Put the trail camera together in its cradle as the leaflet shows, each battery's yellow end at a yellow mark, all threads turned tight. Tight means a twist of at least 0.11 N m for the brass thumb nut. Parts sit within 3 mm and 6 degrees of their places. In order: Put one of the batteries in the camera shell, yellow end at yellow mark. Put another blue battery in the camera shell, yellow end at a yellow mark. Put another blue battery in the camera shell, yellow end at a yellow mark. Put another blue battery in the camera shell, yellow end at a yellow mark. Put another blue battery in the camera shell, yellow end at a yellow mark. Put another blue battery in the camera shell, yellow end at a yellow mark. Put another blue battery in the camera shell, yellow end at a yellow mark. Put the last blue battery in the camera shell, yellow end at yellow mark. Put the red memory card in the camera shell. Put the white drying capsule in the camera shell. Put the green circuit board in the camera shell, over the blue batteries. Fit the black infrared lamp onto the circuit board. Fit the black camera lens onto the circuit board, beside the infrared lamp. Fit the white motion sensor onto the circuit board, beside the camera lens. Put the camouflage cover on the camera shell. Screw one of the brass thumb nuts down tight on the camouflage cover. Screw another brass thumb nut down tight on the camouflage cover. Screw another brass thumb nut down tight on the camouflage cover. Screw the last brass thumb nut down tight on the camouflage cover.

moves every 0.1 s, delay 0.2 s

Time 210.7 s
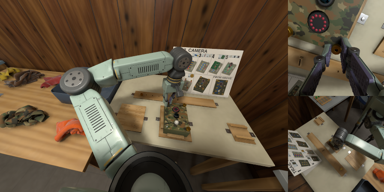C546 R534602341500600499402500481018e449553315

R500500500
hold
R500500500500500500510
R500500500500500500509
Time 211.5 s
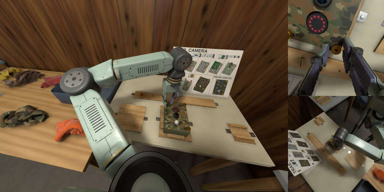C546 R534602341500600500401500483027e449553315

R497484502500497500500
R484484513500490500500e493490490
R470489525499483500500e485493484
R460499533499479500500
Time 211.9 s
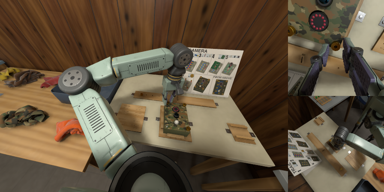C546 R533597341500600501402500480027e449551314

R456507535500477500500
R453511537501476500500
R454512537501477500500
R455514536500477501500
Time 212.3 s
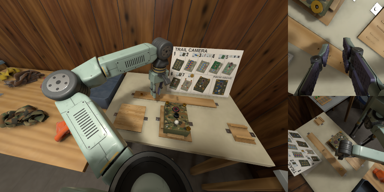C546 R516597355500600499413500451027e442551307

R460515533500479501500
R473517522501484501500
R487517511501491500500
R496514504501496500500
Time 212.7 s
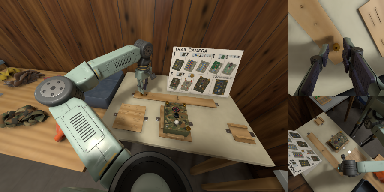C546 R498603369500600499433500426027e438554304

R500508501
hold
hold
R500500500
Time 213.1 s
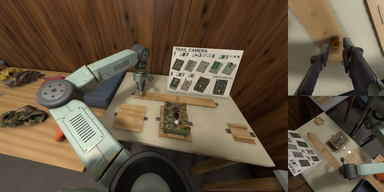C546 R496608371500600500437500422027e436556303

hold
R500501500
R500506500
R500511500
R499514500
R500514500
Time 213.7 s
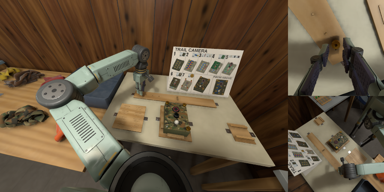C546 R496609371500600500437500422027e436557304

R500510500
R500505500500500500487
hold
hold
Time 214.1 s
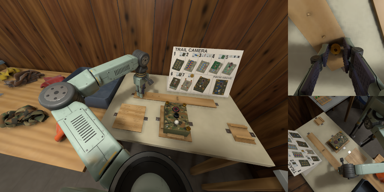C546 R496615371500600500437500422027e436559304

hold
hold
hold
R500499500500499500494
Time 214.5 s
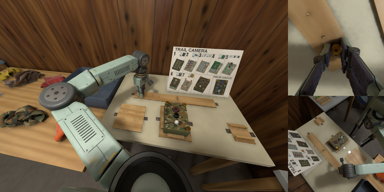C546 R496615371500600500437500422019e436560304

R500491500500496500500
R501480499500490500500
R504467491500473501500
R509459481500455501500
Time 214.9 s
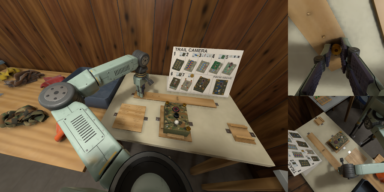C546 R496614371500600500439500421018e436559303

R514459471500446500500
R518465462500443499500
R520474458499445499500e503459474
R521481457499448499500e504465476
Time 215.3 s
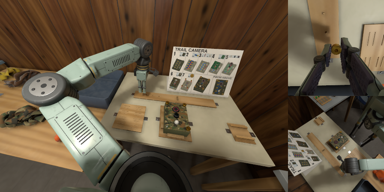C546 R500598364499600501490501400018e437547299

R521484458499449500500e500483484
R521486457499449499500e497498492
R521486457499449499500e496503497
R520486457499450500500e499499498
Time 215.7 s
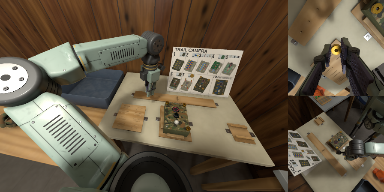C546 R508589346499600501563501422018e438533290

R520486457499450500500e501495497
R520487457499449499500e503496499
R520489458499451499500e504496502
R520498459499451499500e505498505
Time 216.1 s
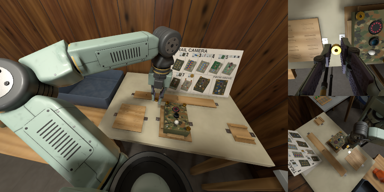C546 R517583328499600501599501485018e437532288

R519508462499452500500e505499507
R516516467499456500500e505503510
R509521481499465499500e501511513
R504522491499475499500e498517516
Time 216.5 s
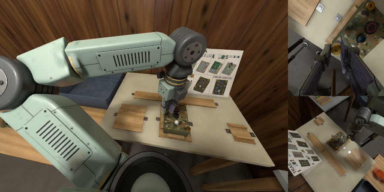C546 R526582311499600501584500555018e439531289

R501516498e498517514
R501508500500497500500e499512510
R500503500
hold
